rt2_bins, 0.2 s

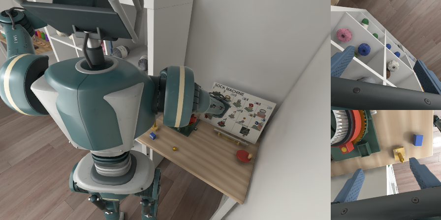R 400 -174 195, 0 -1 -100, -86 51 0, 83. L 510 204 456, 0 0 -100, 0 100 0, 110. Base. Camera -343 -182 801, 76 0 -65, 6 -100 6

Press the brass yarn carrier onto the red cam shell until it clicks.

0 121 156 106 127 128 128 144 128 128 128 128 128 128 0 128 128 128
